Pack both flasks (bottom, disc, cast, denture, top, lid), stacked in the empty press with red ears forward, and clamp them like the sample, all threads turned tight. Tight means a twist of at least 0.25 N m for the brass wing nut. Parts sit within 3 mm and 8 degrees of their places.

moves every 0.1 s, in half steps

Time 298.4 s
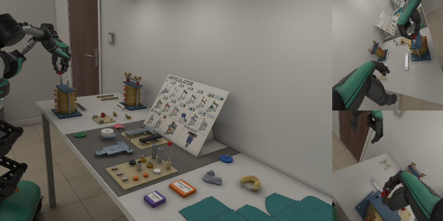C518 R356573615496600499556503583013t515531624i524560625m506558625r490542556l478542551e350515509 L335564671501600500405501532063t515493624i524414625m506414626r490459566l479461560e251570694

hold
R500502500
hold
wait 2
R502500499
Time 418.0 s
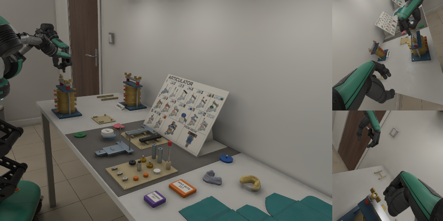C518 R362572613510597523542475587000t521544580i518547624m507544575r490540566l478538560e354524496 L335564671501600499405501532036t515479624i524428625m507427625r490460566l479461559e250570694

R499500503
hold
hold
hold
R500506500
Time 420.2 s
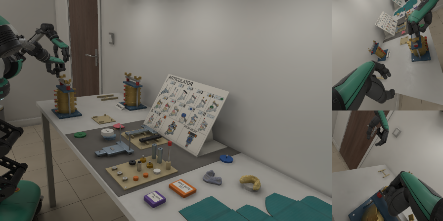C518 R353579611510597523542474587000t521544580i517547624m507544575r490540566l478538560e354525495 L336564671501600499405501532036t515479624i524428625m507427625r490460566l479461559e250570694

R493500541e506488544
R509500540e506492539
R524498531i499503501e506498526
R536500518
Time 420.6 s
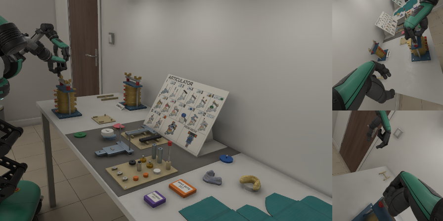C518 R354579618510597523542475587000t521544580i518544623m507544575r490540566l478538560e355523503 L335564671501600499405501532036t515479624i524428625m507427625r490460566l479461559e250570694

R541500502i499506502
R539500488i499507502
R530498474
R518500464i499505502
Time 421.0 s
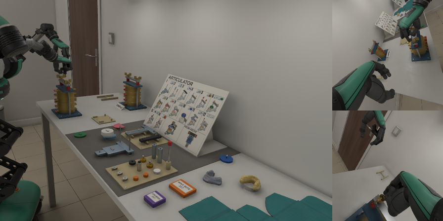C518 R360579618510597523542475587000t521544580i517548624m507544575r490540566l478538560e356526500 L335564671501600499405501532036t515479624i524428625m507427625r490460566l479461559e250570694

R502500459i499506502
R486500462i500499500e487500464
R473500471i500495499e485492474
R463502484i501492498
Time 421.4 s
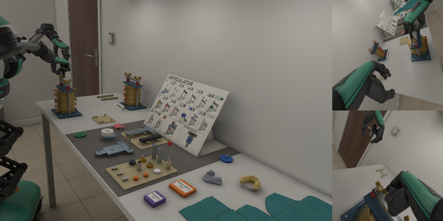C518 R360579610510597524542474587000t521544580i516556627m507544575r490540566l478538560e354526493 L336564671501600499405501532036t515479624i524428625m507427625r490460566l479461559e250570694

R459500502i501492498
R460500518i501492498
R467500532
R482500540i500497499
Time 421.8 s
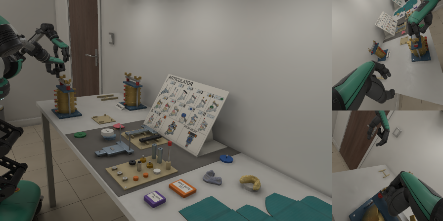C518 R352579612510597523542474587000t521544580i518546624m507544575r490540566l478538560e354524497 L336564671501600499405501532036t515479624i524428625m507427625r490460566l479461559e250570694

R502498541
R518498536
R529500524e504500518
R537500511
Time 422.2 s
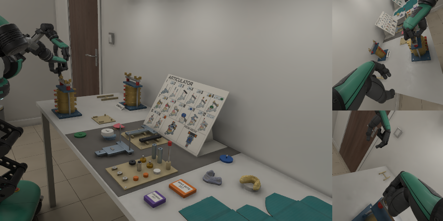C518 R355579619510597523542475587000t521544580i518543623m507544575r490540566l478538560e355524503 L335564671501600499405501532036t515479624i524428625m507427625r490460566l479461559e250570694

R539500494i499504501
R535498481
R525500465i499504501
R511500459
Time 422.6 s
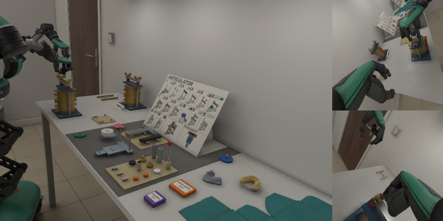C518 R361579616510597524542474587000t521544580i518546624m507544575r490540566l478538560e356526499 L335564671501600499405501532036t515479624i524428625m507427625r490460566l479461559e250570694

R493502459i499504501
R479500466
R465500479e488490484
R459500493
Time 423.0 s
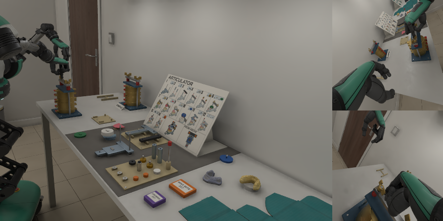C518 R358579609510597524542474587000t521544580i517549625m507544575r490540566l478538560e354526493 L336564671501600499405501532036t515479624i524428625m507427625r490460566l479461559e250570694

R461500510
R465500524
R479500535i499503501
R493500541
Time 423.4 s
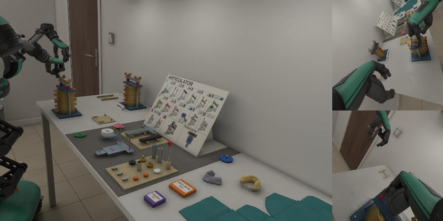C518 R352580613510597523542474587000t521544580i518546624m507544575r490540566l478538560e354524498 L335564671501600499405501532036t515479624i524428625m507427625r490460566l479461559e250570694

R510500538
R524498531i499505501e505498524
R537498516e503502512
R541500502e505508496
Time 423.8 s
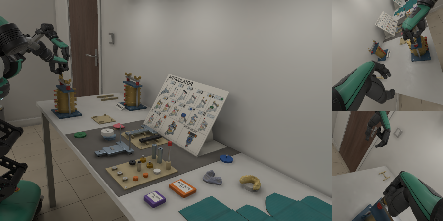C518 R355580619510597523542475587000t521544580i517547624m507544575r490540566l478538560e355524504 L335564671501600499405501532036t515479624i524428625m507427625r490460566l479461559e250570694

R538500486i499506502
R531500472
R515500462i499506502
R500500460i499502500
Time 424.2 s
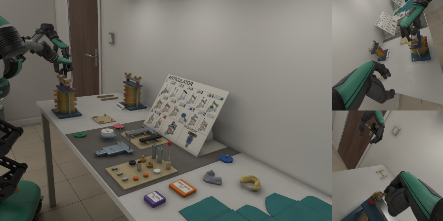C518 R362580616510597523542474587000t521544580i517552626m507544575r490540566l478538560e356526498 L335564671501600499405501532036t515479624i524428625m507427625r490460566l479461559e250570694

R485500465i500501500
R472500474i500499500e487494478
R463500487i500498500e489488492
R458502501e494486510
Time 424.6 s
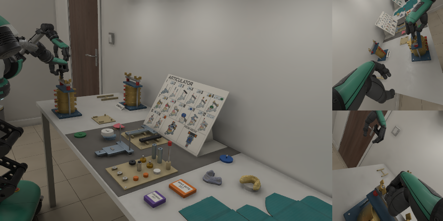C518 R358580609510597524542474587000t521544580i516554626m507544575r490540566l478538560e354526493 L336564671501600499405501532036t515479624i524428625m507427625r490460566l479461559e250570694

R460500519i501495498
R468500534i500497499
R484500541
R502500541i500501500
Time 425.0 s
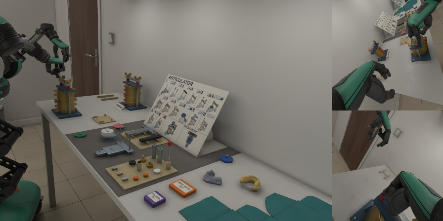C518 R352580614510597523542475587000t521544580i518545624m507544575r490540566l478538560e354523499 L335564671501600499405501532036t515479624i524428625m507427625r490460566l479461559e250570694

R519500533
R531498523
R534498510i499506502
R530500498i499507502
